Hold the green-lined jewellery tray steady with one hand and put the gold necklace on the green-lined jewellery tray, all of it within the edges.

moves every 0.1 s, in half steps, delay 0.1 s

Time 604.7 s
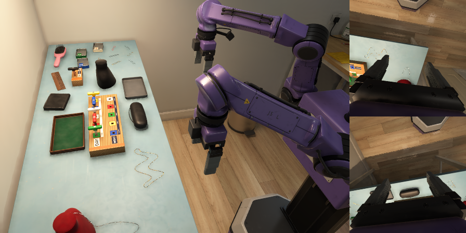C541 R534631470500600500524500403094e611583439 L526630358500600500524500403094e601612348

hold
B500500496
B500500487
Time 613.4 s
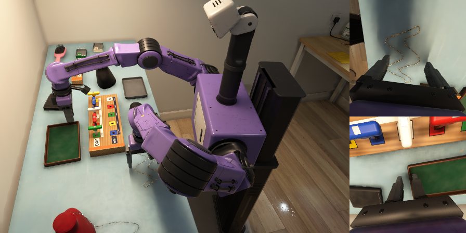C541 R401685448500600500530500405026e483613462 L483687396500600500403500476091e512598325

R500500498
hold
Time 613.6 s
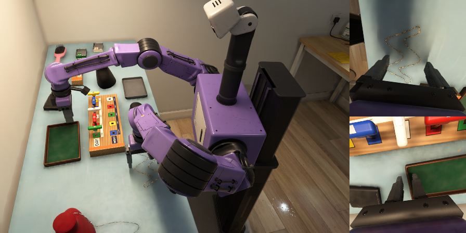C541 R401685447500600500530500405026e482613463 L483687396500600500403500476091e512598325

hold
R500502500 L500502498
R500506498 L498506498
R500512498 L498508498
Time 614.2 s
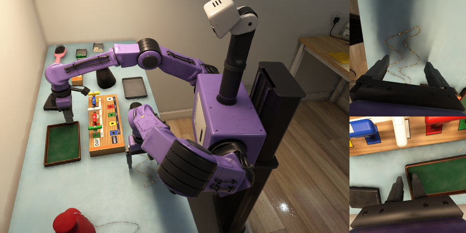C541 R401686447500600500530500405026e482614463 L483688396500600500403500476091e512598325

R500512498 L498512498
R500512498 L500510498
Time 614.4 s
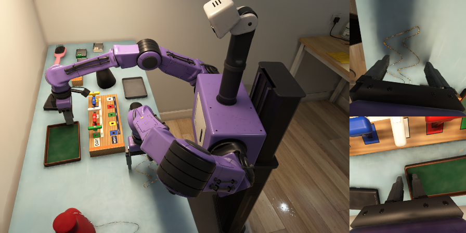C541 R401687447500600500530500405026e482614463 L482689395500600500403500476091e511599325

R500512498 L500512498
R500512500 L500510498
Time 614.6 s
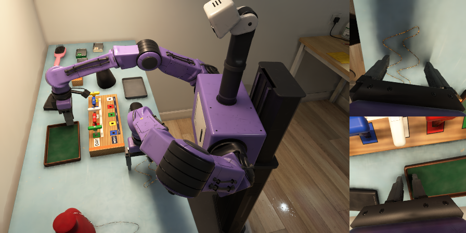C541 R401688447500600500530500405026e482615462 L482690395500600500403500476091e511599325

R500514500 L500512500
R500512500 L500510500
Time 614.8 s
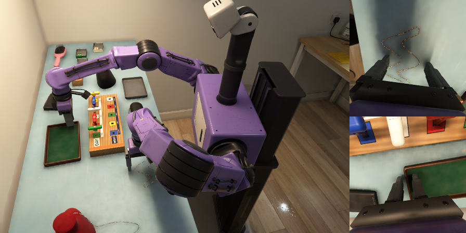C541 R401689446500600500530500405026e481615462 L482691395500600500403500476091e510599325

L500510500
L500508500
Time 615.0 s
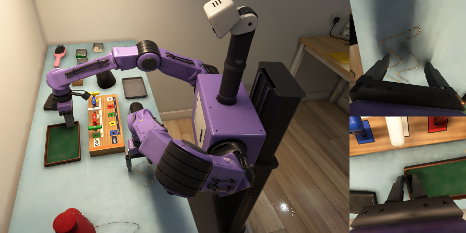C541 R401691446500600500530500405026e481615462 L482692395500600500403500476091e510599325

L500508500
L500508500
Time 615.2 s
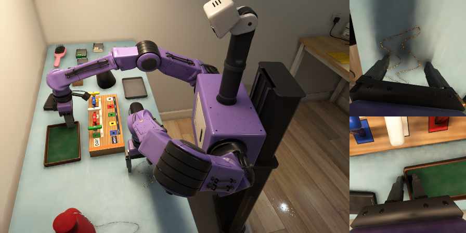C541 R401691446500600500530500405026e481616462 L482693395500600500403500476091e509599326

L500500500
hold
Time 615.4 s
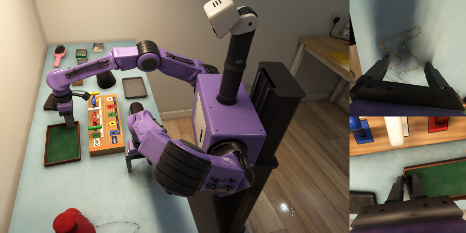C541 R401691446500600500530500405026e481616462 L482693395500600500403500476091e509600326

hold
hold
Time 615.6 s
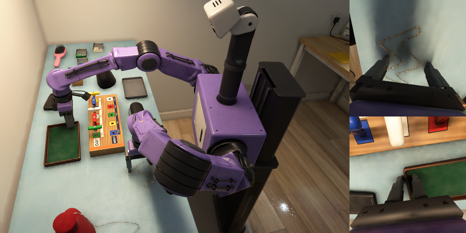C541 R401691446500600500530500405026e481616462 L482693395500600500403500476091e509599326

hold
hold
R500500500500500500474 L500500500500500500460
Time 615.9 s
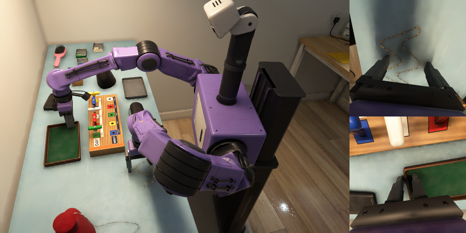C541 R401691446500600500530500405026e481616462 L482693395500600500403500476091e509599326

L500500500500500500460
L500500500500500500460
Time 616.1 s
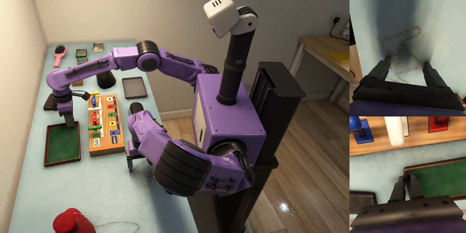C541 R401691446500600500530500405005e481616462 L482693395500600500403500476067e509599326

R500502500 L500500500500500500460
L500500500500500500490
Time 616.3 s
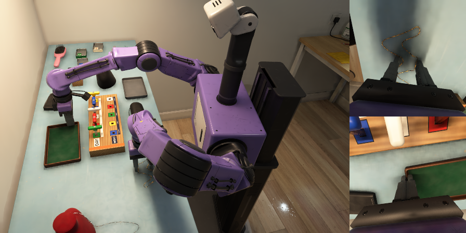C541 R401691446500600500530500405004e481616462 L482693395500600500403500476029e509599326

L500500500500500500493
L500500500500500500468
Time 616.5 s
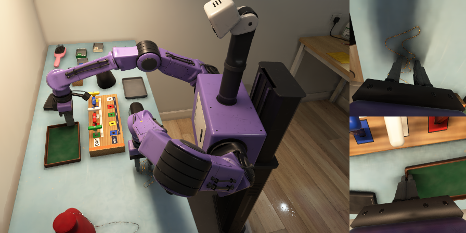C541 R401691446500600500530500405004e481616462 L482693395500600500403500476033e509599326

hold
hold
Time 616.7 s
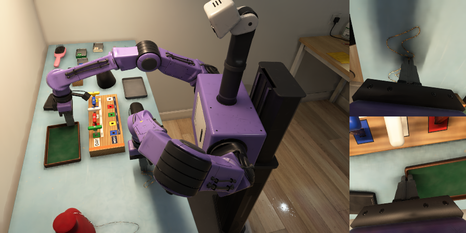C541 R401691446500600500530500405004e481616462 L482693395500600500403500476001e509599326

hold
L498498500
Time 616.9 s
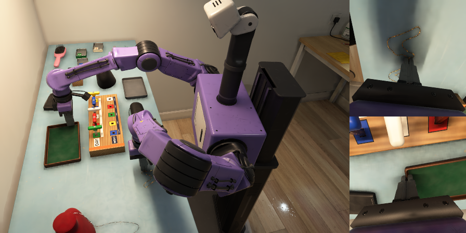C541 R401691446500600500530500405004e481616462 L482693395500600500403500476001e509599326

L498488500
R500504500 L500472500
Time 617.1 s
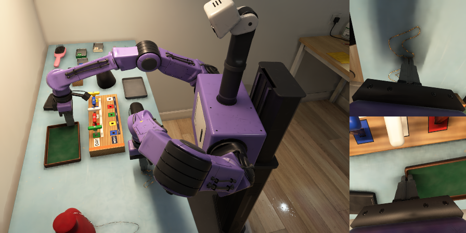C541 R401691446500600500530500405004e481616462 L482693395500600500403500476001e509599326

L500450500
L500430500
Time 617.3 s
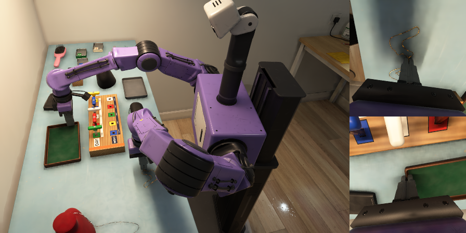C541 R401691446500600500530500405004e481616462 L482690395500600500403500476001e510599325

L498408502e539482487
L500396502e541482487
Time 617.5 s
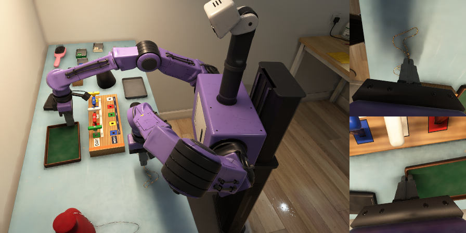C541 R401691446500600500530500405004e481616462 L482684395500600500403500476001e513597324

L500396500
L500404500
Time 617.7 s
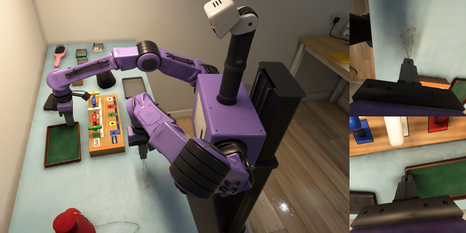C541 R401691446500600500530500405004e481616462 L482674395500600500403500476001e517596323

L498412500e524488498
L498416502e510498495
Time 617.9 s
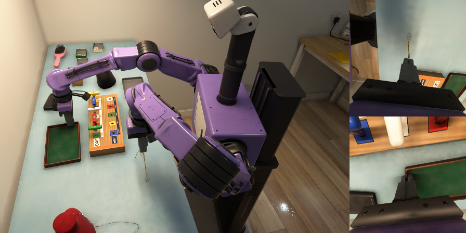C541 R401691446500600500530500405004e481616462 L483666395500600500403500476001e521594322

L498416500e508498497
L500416500e504500498
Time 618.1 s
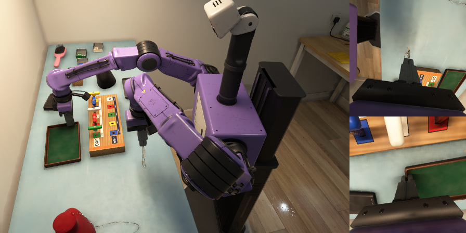C541 R401691446500600500530500405004e481616462 L482656395500600500403500477001e523594322

L500412500e504496502
L500408500e498498504
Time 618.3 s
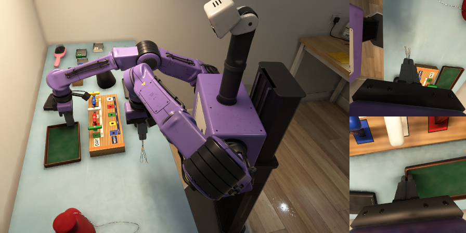C541 R401691446500600500530500405004e481616462 L483650395500600500403500477001e523593322

L498408500e497496508
L498414500e503490514
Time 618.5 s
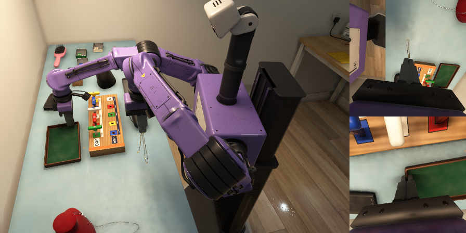C541 R401691446500600500530500405004e481616462 L483642395500600500403500476001e523593322

L498432502e505488516
L500452502e501492512
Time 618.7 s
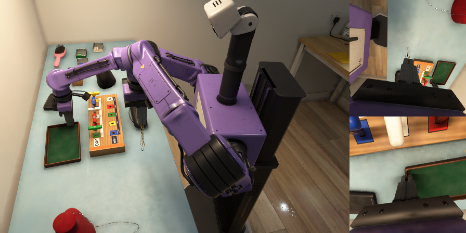C541 R401691446500600500530500405004e481616462 L482634395500600500403500477001e523593322

L500476500
L498490500
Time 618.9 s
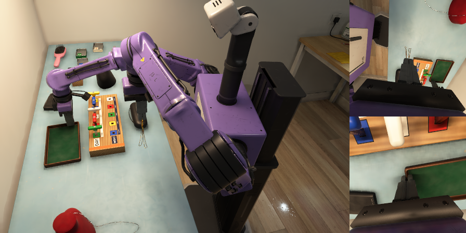C541 R401691446500600500530500405004e481616462 L483630395500600500403500476001e524592324

L498498500
hold
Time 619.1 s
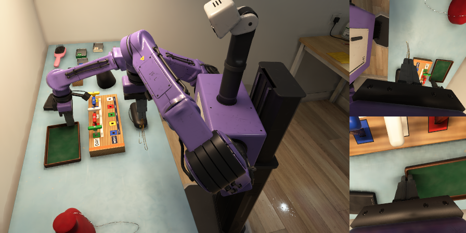C541 R401691446500600500530500405004e481616462 L482629395500600500403500476001e524592324

hold
hold
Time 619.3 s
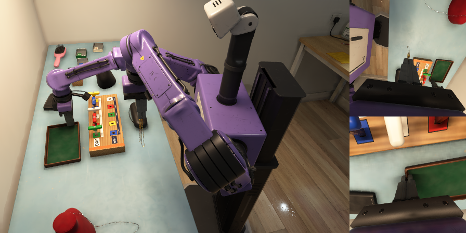C541 R401691446500600500530500405004e481616462 L482629395500600500403500476001e524592324

hold
hold
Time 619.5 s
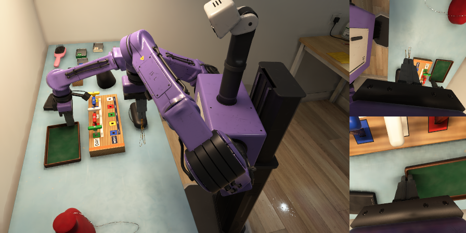C541 R401691446500600500530500405004e481616462 L482629395500600500403500476001e524592324

L492500501
L484500503502500502500
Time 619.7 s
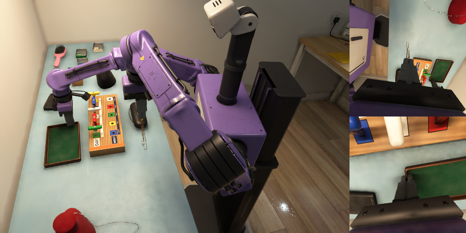C541 R401691446500600500530500405004e481616462 L482630395500600500403500476001e524592324

L465502507501500506500
L447502512503500508500
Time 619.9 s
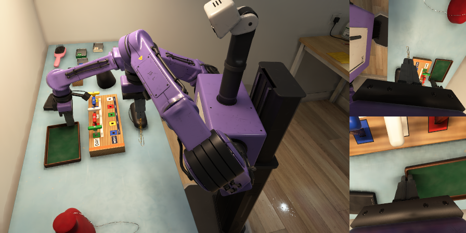C541 R401691446500600500530500405004e481616462 L481630395499600501403500477001e523592324

L422502518505500512500
L404500522507500517500e454512524
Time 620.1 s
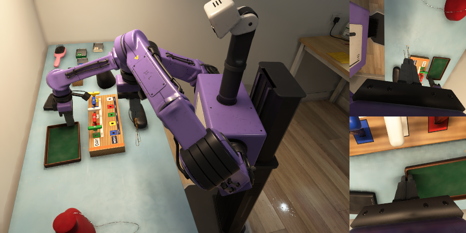C541 R401691446500600500530500405004e481616462 L476630396497600501403497477001e521592325

L387500527506500521500e445516528
L375500528508500523500e441520533
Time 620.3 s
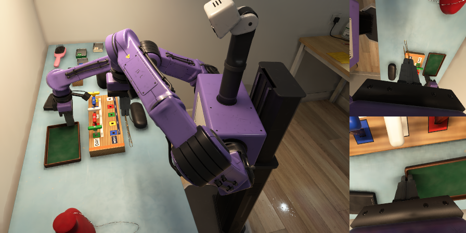C541 R401691446500600500530500405004e481616462 L467630398492600503403493476001e518593328

L369502529508500523500e443522537
L365502529508500525500e444524539
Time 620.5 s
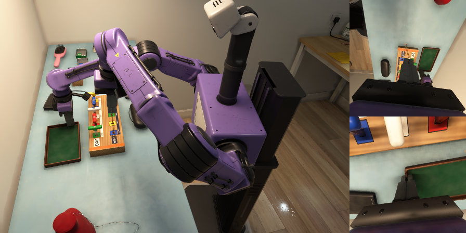C541 R401691446500600500530500405004e481615462 L456630401486599505404487476001e512594331

L365502531508500525500e446526544
L365502531510500525500e448528546
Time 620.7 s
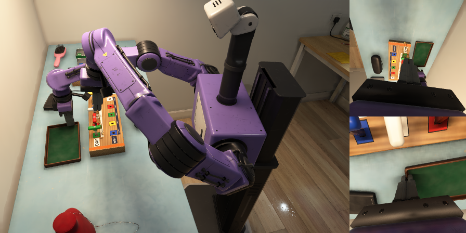C541 R401691446500600500530500405004e481616462 L444630403479597507405481476001e507596334

L369506529510500525500e450532544
L373512527510500525500e452534542
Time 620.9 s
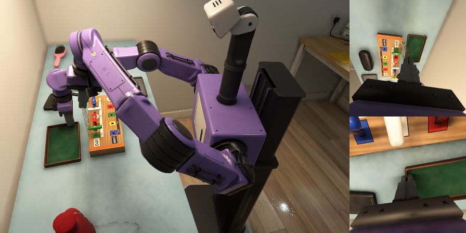C541 R401691446500600500530500405004e481616462 L432630406473596510406476475001e502599339

L384524524508500523500e455538538
L396538523509500517500
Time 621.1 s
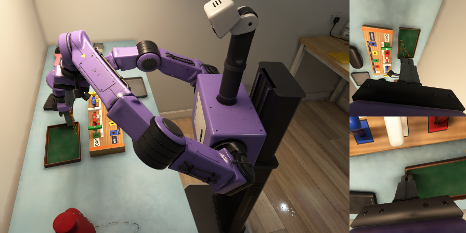C541 R401691446500600500530500405004e481616462 L421631408466593513408470475001e498602343

L416554517509500509500
L435568513508502501500
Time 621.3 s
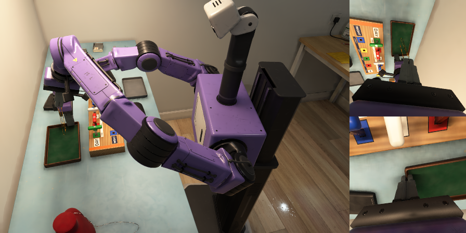C541 R401691446500600500530500405004e481616462 L413635410463592515409467474001e494605347

L457580506508502495500
L474586504507504489500
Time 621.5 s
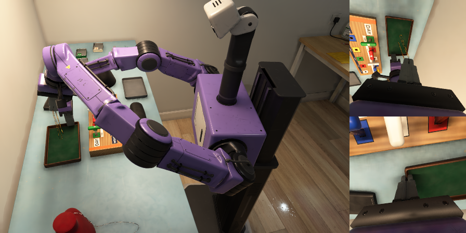C541 R401691446500600500530500405004e481616462 L407641411463591517409468474001e491609349

L488592503505502486500e474546494
L494594499505502484500
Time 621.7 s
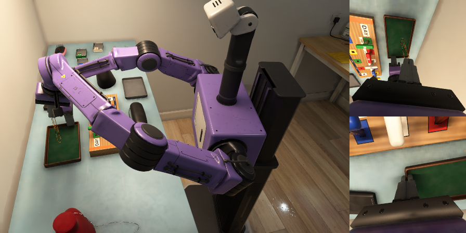C541 R401691446500600500530500405004e481616462 L405649412467592520407472474001e488612349

L498596500505502484500
L500594498505504484500
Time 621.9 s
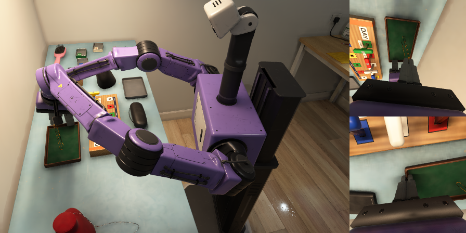C541 R401691446500600500530500405004e481616462 L405657412471593521406477474001e486617349

L500594498505504484500
L500594498505504484500
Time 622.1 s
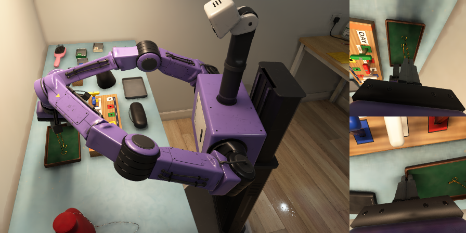C541 R401691446500600500530500405004e481616462 L405666412476594523405482475001e484620348

L500590498505502484500
L500584498505502484500e484550503
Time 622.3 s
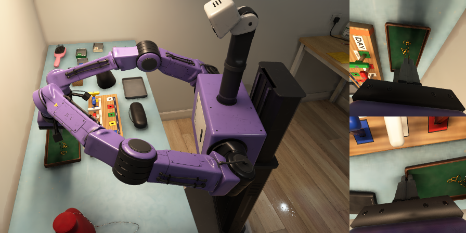C541 R401691446500600500530500405004e481616462 L405674411481595525404487476001e483624348

L500572498503502486500
L500560498503502490500
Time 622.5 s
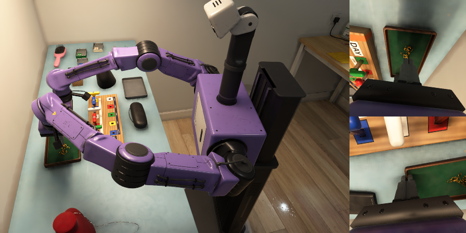C541 R401691446500600500530500405004e481616462 L405681411486595527403492476001e481628348

L500542500502502494500
L500528500502500496500
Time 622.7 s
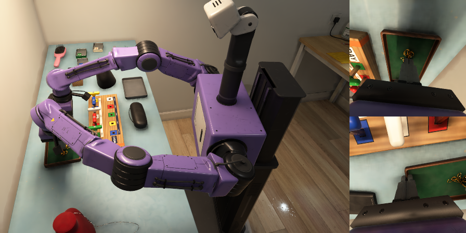C541 R401691446500600500530500405004e481616462 L405686411489596527403495477001e480632349

L500514500
hold
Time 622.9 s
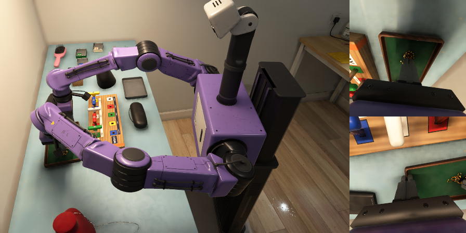C541 R401691446500600500530500405004e481616462 L405689411490595528403497477001e480634349

hold
L500500500500500500521
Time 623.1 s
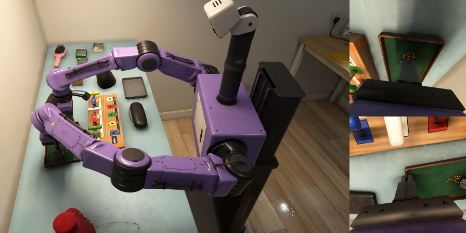C541 R401691446500600500530500405004e481616462 L405689411490595528403497477001e480634349

hold
hold
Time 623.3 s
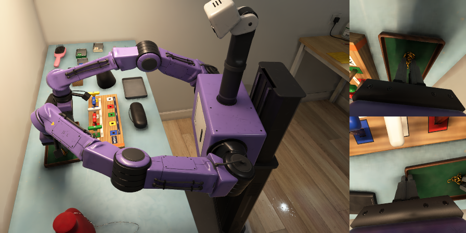C541 R401691446500600500530500405004e481616462 L405689411490595528403497477022e480634349

hold
R500504500500500500518 L498498500
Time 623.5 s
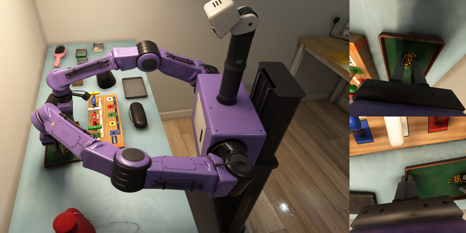C541 R401691446500600500530500405004e481616462 L405689411490595528403497477021e480634349

L498490500
R500502500 L500476500
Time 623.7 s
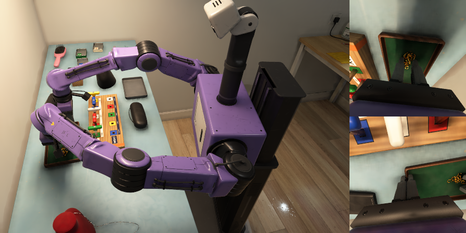C541 R401691446500600500530500405021e481616462 L405689411490595528403497477021e480634349

L502456500
R502494500 L504438498500500500512
